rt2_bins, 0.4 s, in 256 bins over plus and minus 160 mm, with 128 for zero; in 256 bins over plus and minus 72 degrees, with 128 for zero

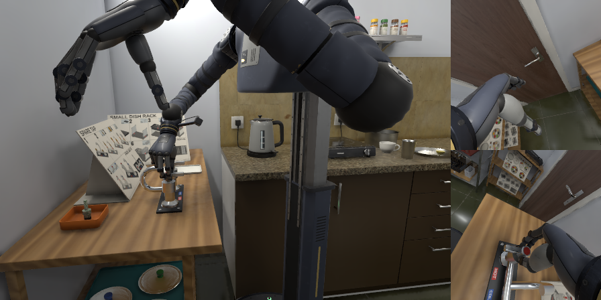R 368 -114 116, 0 0 -100, 52 86 0, 17, tips 15 30 124, 24 61 126, 6 63 125, -10 40 58, -21 39 53. L 495 359 376, 0 0 -100, -100 0 0, 96, tips 15 12 123, 21 -106 124, 4 -106 125, -13 -107 122, -28 -104 102. Base. Camera 491 762 392, -34 -91 -22, -94 35 -1

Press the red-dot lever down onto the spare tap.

0 129 128 129 128 128 128 248 127 119 132 129 133 130 129 131 129 127 129 127 128 129 127 128 128 128 128 128 128 0 128 128 128 128 128 128 128 128 128 128 128 128 128 128 128 128 128 128
